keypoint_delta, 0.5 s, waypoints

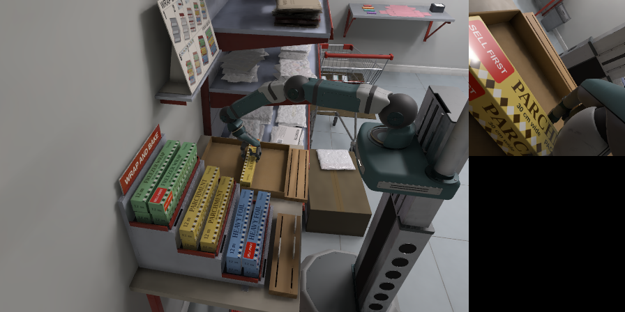R 71 934 1156, -5 97 -25, 98 1 -18, 26, tips 15 18 124, 15 75 125, 6 44 70. Base. Camera 1845, 0 62 78, 100 1 0

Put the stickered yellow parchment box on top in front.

R506404471475479467444495491t500512498i501488498m500500495 B500500500
